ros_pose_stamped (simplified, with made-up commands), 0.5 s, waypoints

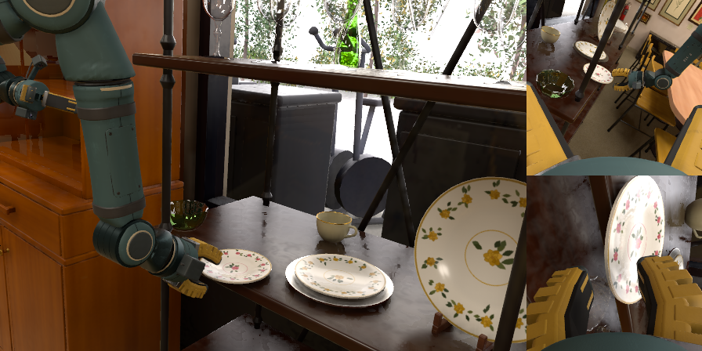R 578 -352 25, 82 14 -56, 55 10 83, 38. L 481 137 267, 40 -91 -7, -87 -40 29, 87. Camera 168 -971 412, 63 73 -26, 77 -64 7
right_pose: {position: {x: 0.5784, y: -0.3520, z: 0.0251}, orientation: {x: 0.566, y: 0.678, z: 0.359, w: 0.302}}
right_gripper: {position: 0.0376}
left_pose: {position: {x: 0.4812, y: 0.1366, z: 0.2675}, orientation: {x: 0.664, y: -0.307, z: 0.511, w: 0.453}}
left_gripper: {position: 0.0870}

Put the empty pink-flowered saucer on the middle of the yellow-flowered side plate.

right_pose: {position: {x: 0.6019, y: -0.3522, z: 0.0105}, orientation: {x: 0.567, y: 0.677, z: 0.359, w: 0.302}}
right_gripper: {position: 0.0361}
left_pose: {position: {x: 0.4814, y: 0.1365, z: 0.2674}, orientation: {x: 0.664, y: -0.306, z: 0.510, w: 0.453}}
